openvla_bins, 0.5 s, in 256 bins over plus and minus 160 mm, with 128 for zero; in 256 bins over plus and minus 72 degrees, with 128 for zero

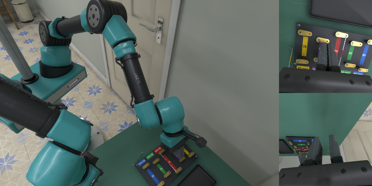R -141 242 512, 18 47 87, -83 -41 39, 19. L 145 223 630, 25 88 41, -79 43 -45, 1. Camera 657, 1 -70 -71

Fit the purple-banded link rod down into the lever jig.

128 128 128 128 128 128 51 129 131 126 128 128 128 0
